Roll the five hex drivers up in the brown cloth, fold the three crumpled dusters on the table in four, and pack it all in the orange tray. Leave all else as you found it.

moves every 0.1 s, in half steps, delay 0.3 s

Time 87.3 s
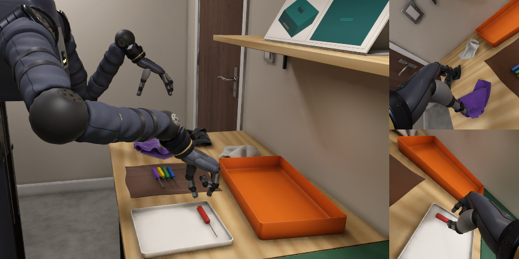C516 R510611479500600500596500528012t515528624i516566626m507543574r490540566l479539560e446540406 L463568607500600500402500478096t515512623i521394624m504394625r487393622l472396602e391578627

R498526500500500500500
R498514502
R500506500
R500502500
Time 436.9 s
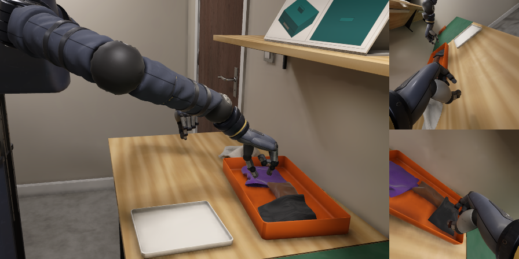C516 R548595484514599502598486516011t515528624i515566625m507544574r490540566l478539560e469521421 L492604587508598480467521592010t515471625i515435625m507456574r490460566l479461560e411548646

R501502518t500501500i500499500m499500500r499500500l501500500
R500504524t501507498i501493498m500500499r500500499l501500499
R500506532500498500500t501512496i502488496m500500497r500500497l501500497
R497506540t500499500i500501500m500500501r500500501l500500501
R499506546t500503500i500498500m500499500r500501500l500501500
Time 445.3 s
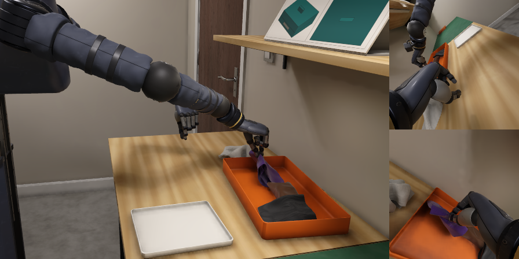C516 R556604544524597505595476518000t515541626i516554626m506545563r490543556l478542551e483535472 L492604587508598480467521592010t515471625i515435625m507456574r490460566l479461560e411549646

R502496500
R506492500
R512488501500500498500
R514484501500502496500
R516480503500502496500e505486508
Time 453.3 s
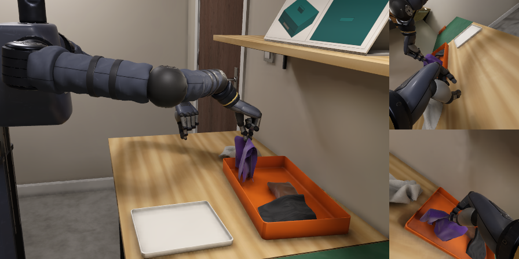C516 R545590542509600503596491525000t515541626i516554626m506545563r490543556l478542551e487536459 L492604587508598480467521592010t515471625i515435625m507456574r490460566l479461560e411562650

hold
hold
hold
hold
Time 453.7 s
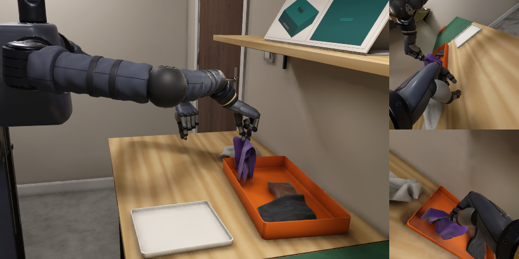C516 R544590542508600502596492525000t515541626i516554626m506545563r490543556l478542551e487536460 L492604588508598480467521592010t515471625i515435625m507456574r490460566l479461560e411562650

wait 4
R498500500
hold
R496504498
R494506498
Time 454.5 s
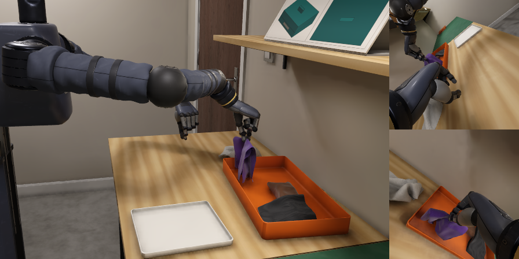C516 R544590542508600502596492525000t515541626i516554626m506545563r490543556l478542551e487536460 L492604587508598480467521592010t515471625i515435625m507456574r490460566l479461560e411562650

R492506497
R490506497
R490510497
R492514497
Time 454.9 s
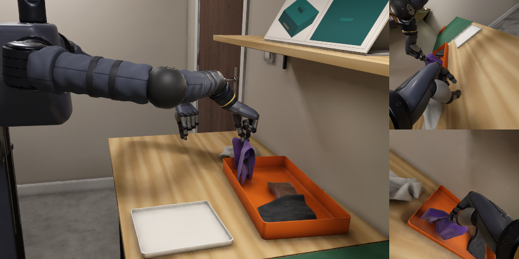C516 R543591542508600502596492525000t515541626i516554626m506545563r490543556l478542551e487536459 L492604587508598480467521592010t515471625i515435625m507456574r490460566l479461560e411562650

R498516500
R502518500e500502502
R510514501
R518508503
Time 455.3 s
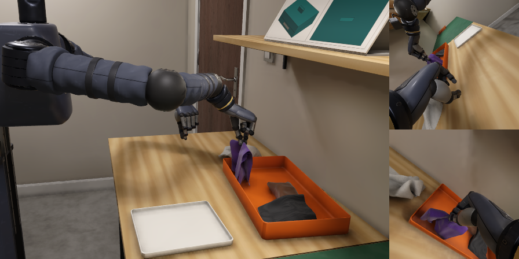C516 R541594542508600502596492525000t515541626i516554626m506545563r490543556l478542551e486538458 L492604587508598480467521592010t515471625i515435625m507456574r490460566l479461560e411562650

R522506504
R524504504
R524502504
R524502504
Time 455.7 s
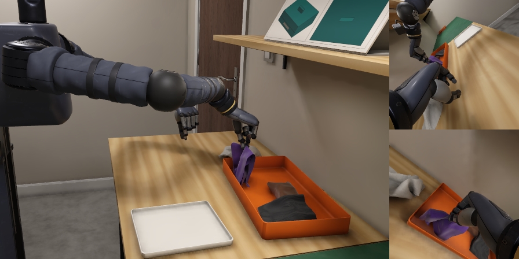C516 R545596542508600502596492525000t515541626i516554626m506545563r490543556l478542551e487538460 L492604587508598480467521592010t515471625i515435625m507456574r490460566l479461560e411562650

R524502504
R524504504
R522506504
R522508504502500498500
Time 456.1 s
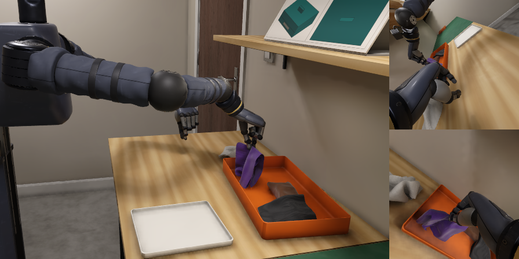C516 R550597543508600502596492525000t515541626i516554626m506545563r490543556l478542551e487539463 L492604587508598480467521592010t515471625i515435625m507456574r490460566l479461560e411562650

R522510504
R520510501500500496500
R520510503
R522510504
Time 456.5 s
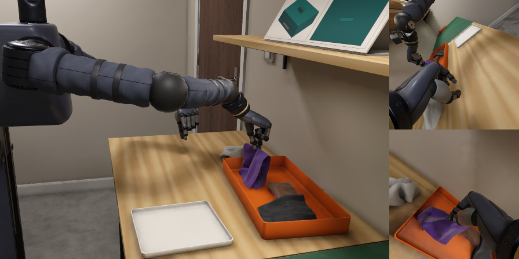C516 R555599544509600503596491525000t515541626i516554626m506545563r490543556l478542551e487540467 L492604588508598480467521592010t515471625i515435625m507456574r490460566l479461560e411562650

R522510504500500498500
R520512503
R520512501500500498500e499502516
R520512503502500496500e501502518
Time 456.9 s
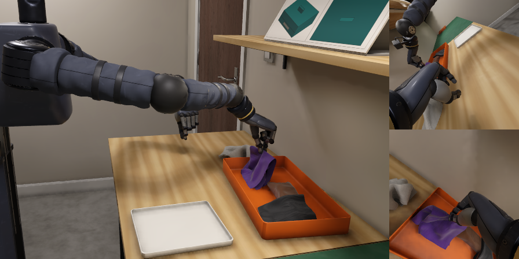C516 R559601545510599502596490525000t515541626i516554626m506545563r490543556l478542551e487542470 L492604588508598480467521592010t515471625i515435625m507456574r490460566l479461560e411562650

R518514503
R516518501500502496500
R516518501
R516518503500500496500
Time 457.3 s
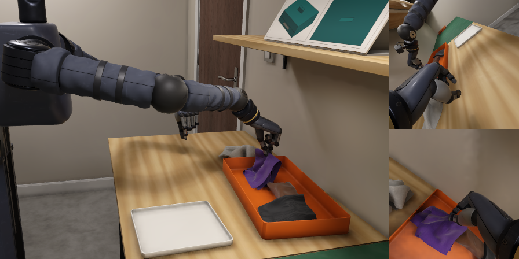C516 R564604545512599503596488525000t515541626i516554626m506545563r490543556l478542551e487543474 L492604588508598480467521592010t515471625i515435625m507456574r490460566l479461560e411562650

R516518503
R514518503500502496500
R516518501
R516518501502502496500
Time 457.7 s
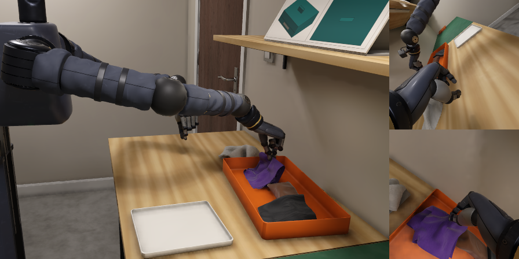C516 R567608546514599503596486525000t515541626i516554626m506545563r490543556l478542551e486546478 L492604587508598480467521592010t515471625i515435625m507456574r490460566l479461560e411562650

R514518503
R510520501500500496500
R510520503
R510520501500500496500
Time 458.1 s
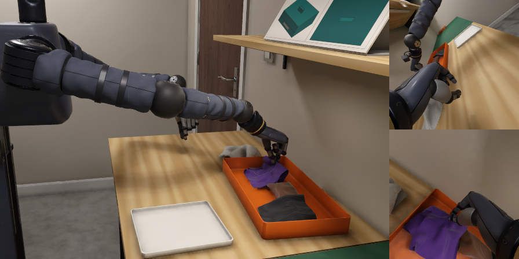C516 R571612546516599504596483523000t515541626i516554626m506545563r490543556l478542551e485548482 L492604588508598480467521592010t515471625i515435625m507456574r490460566l479461560e411562650

R506520502
R506518500
R506514500500500498500
R504512500
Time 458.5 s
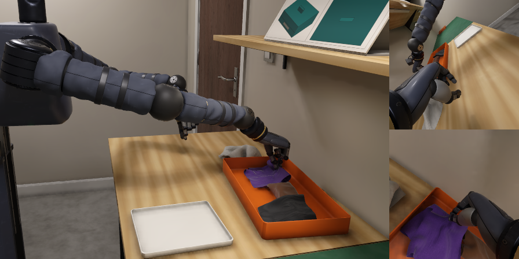C516 R572616547518598504595481524000t515541626i516554626m506545563r490543556l478542551e484551486 L492604588508598480467521592010t515471625i515435625m507456574r490460566l479461560e411562650

R502510500500500498500
R502508500
R502504500
R502502500
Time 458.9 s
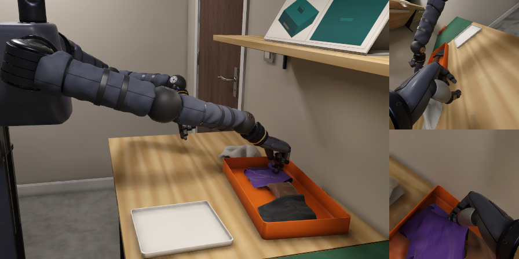C516 R573619547519598504595480523000t515541626i516554626m506545563r490543556l478542551e482553489 L492604588508598480467521592010t515471625i515435625m507456574r490460566l479461560e411562650

hold
hold
hold
hold
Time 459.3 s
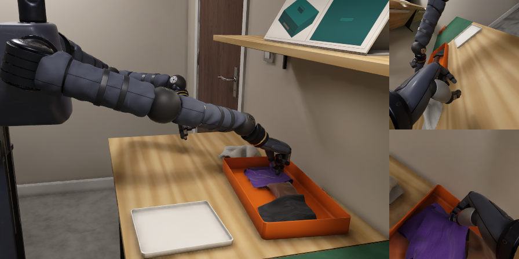C516 R574620547520598505595480524000t515541626i516554626m506545563r490543556l478542551e482553490 L492604588508598480467521592010t515471625i515435625m507456574r490460566l479461560e411562650

R502502500
R504504500500500498500
R506504502
R506504502502500498500
R506504502
R506504500500500498500
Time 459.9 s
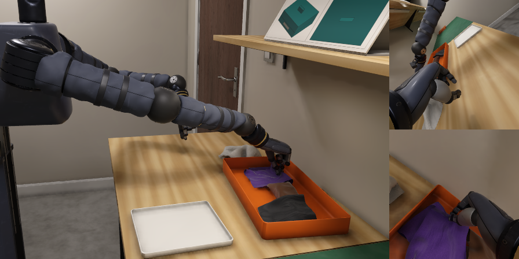C516 R574620547520598504595479524000t515541626i516554626m506545563r490543556l478542551e481554492 L492604588508598480467521592010t515471625i515435625m507456574r490460566l479461560e411562650

hold
hold
hold
hold
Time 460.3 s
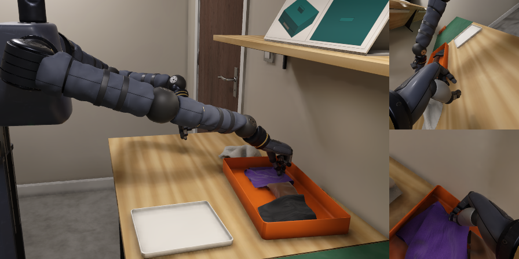C516 R576621548521598505595478523000t515541626i516554626m506545563r490543556l478542551e480554494 L492604587508598480467521592010t515471625i515435625m507456574r490460566l479461560e411562650

Rt502517494i503483493m500500502r500499502l500500501
Rt501501498i501499498m500499506r500498505l501497503
Rt500490499i499510500m500497509r500496507l501498507
Rt500487499i499510499m500499506r500498507
R500498500t500487499i498511499m500500503l500500504
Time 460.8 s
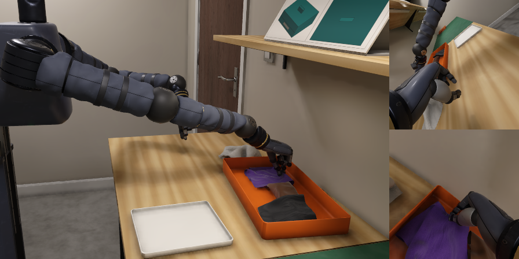C516 R576621548522598505595478524000t515541625i516555626m506544565r490542558l478541552e480554494 L492604588508598480467521592010t515471625i515435625m507456574r490460566l479461560e411562650

Rt500494500i499504500m500500502r500501503
Rt500499500m500500502r500500502l500500502
Rm500500502
hold
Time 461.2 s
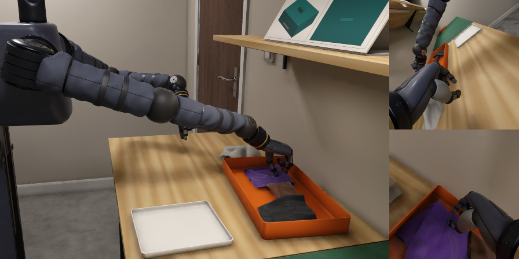C516 R576621548522598505595478524011t515528624i515565625m507543572r490540565l479539558e480554494 L492604588508598480467521592010t515471625i515435625m507456574r490460566l479461560e411562650

R500498500
hold
R500496500
hold
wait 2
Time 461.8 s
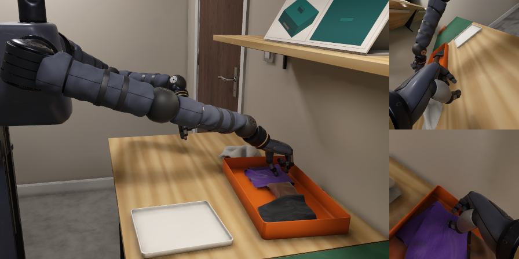C516 R576621548522598505595478524010t515529624i515565626m507543574r490540566l478539560e481554494 L492604588508598480467521592010t515471625i515435625m507456574r490460566l479461560e411562650

R500496500
R502492500500500498500
R502484500502500494500
R502478502503500492500
R496472502502496494500
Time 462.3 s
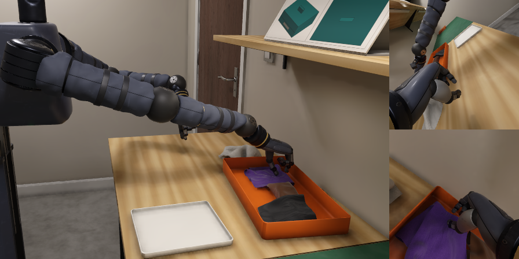C516 R576620548522597505595477524010t515529624i515565626m507543574r490540566l478539560e481554493 L492604588508598480467521592010t515471625i515435625m507456574r490460566l479461560e411562650

R488470503500492500500
R484470501500492502500e517476463
R482470505500490504500
R480474505498488504500
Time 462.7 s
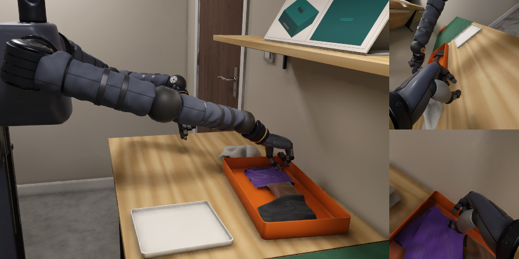C516 R575614548525596507593474526010t515529624i515565626m507543574r490540566l478539560e483552486 L492604588508598480467521592010t515471625i515435625m507456574r490460566l479461560e411562650

R476478504500488504500
R472484504500484504500
R470488502498480504500
R468490504498478504500
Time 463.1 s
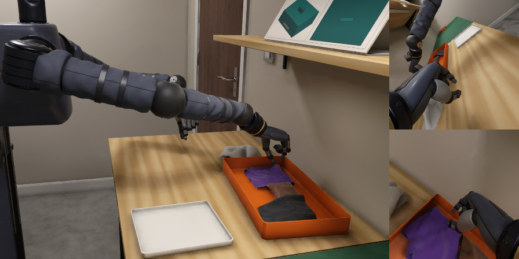C516 R571609550523597508591476533010t515529624i515565626m507543574r490540566l478539560e486547479 L492604588508598480467521592010t515471625i515435625m507456574r490460566l479461560e411562650

R468494504498476506500
R468494504498476506500
R468494504498478504500
R470494504500480504500
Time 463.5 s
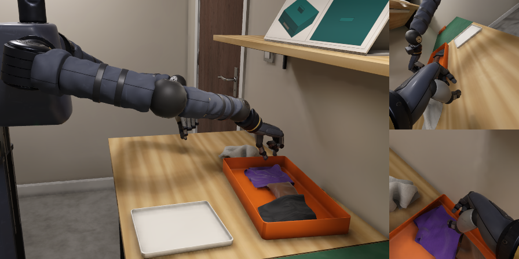C516 R564607550518598510585479548010t515529624i515565626m507543574r490540566l478539560e486545472 L492604587508598480467521592010t515471625i515435625m507456574r490460566l479461560e411562650

R474494502500482504500
R482496501500488502500
R488498501498492502500
hold
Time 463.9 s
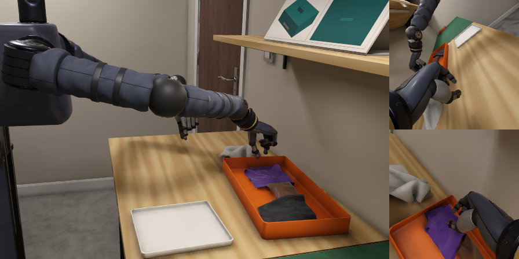C516 R557605551514598511578482560010t515529624i515565626m507543574r490540566l478539560e487543467 L492604587508598480467521592010t515471625i515435625m507456574r490460566l479461560e411562650

hold
hold
R496502498500504502500
R492504497498506504500
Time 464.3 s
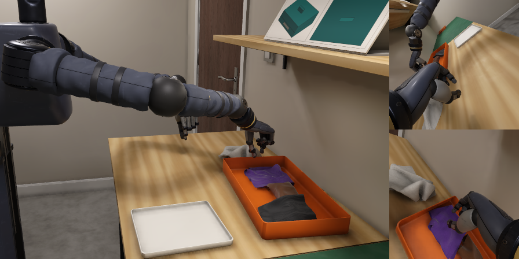C516 R556605551513599511576483563010t515529624i515565626m507543574r490540566l478539560e487543466 L492604588508598480467521592010t515471625i515435625m507456574r490460566l479461560e411562650

R488508495495512508500
R482512495493518512500e501490508
R478514492493520514500
R478514492491520515500
R476514492491522515500
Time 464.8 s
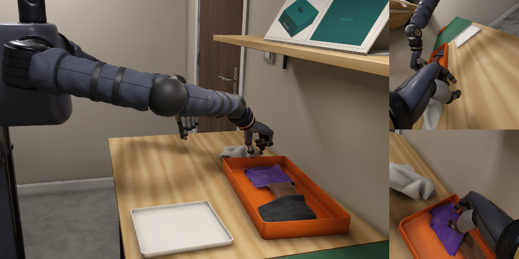C516 R554607550509599508580488558010t515529624i515565626m507543574r490540566l478539560e487542467 L492604587508598480467521592010t515471625i515435625m507456574r490460566l479461560e411562650

R478514492491522515500
R480516493491522515500
R482518493491520515500
R486522495495514510500
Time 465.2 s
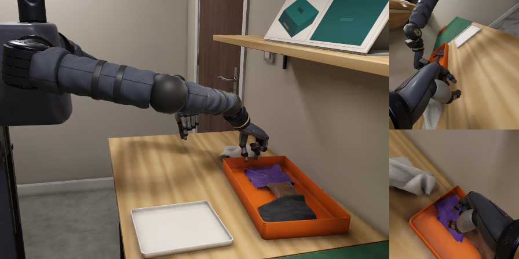C516 R549610548499600501589500545010t515529624i515565626m507543574r490540566l478539560e487542470 L492604588508598480467521592010t515471625i515435625m507456574r490460566l479461560e411562650

R490526497498506504500
R494528498
R498528498
R500520500
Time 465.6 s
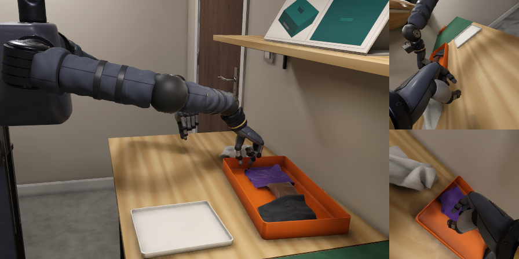C516 R545614547490599497594510534010t515529624i515565626m507543574r490540566l478539560e487543472 L492604588508598480467521592010t515471625i515435625m507456574r490460566l479461560e411562650

R500514500
hold
hold
hold
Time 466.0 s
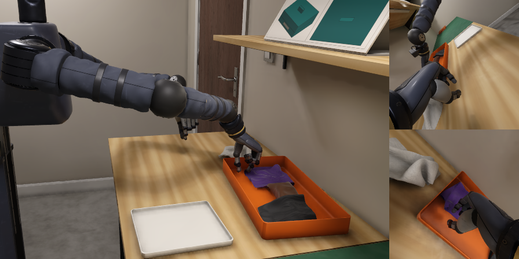C516 R545619547490599496594511534010t515529624i515565626m507543574r490540566l478539560e486546473 L492604587508598480467521592010t515471625i515435625m507456574r490460566l479461560e411562650

hold
R500502500
R500506500
R500510500
R500510500
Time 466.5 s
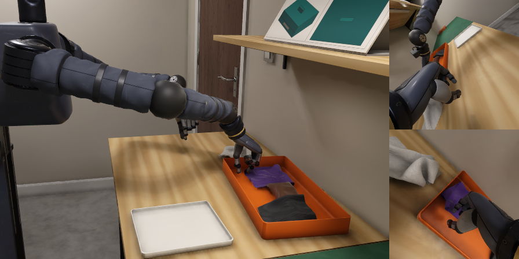C516 R545620547490599496594511534010t515529624i515565626m507543574r490540566l478539560e486546473 L492604588508598480467521592010t515471625i515435625m507456574r490460566l479461560e411562650

R500510500
R500508500
hold
R500502500
